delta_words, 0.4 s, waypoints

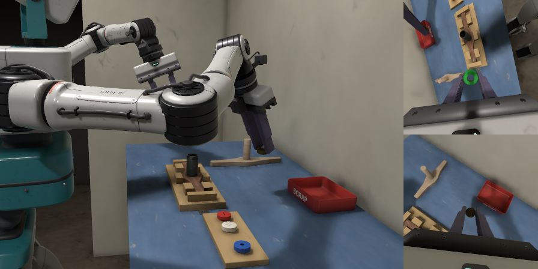R 159 245 935, 36 89 28, 61 0 -79, 28. L -76 204 1130, 37 92 -12, -93 36 -9, 41. Base. Camera 375, 1 23 97, 100 -2 0

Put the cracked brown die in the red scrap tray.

R right 127 down 17 near 30 tipaway 1 cw 6 tipright 2 close 10 L right 0 close 10 B500500500
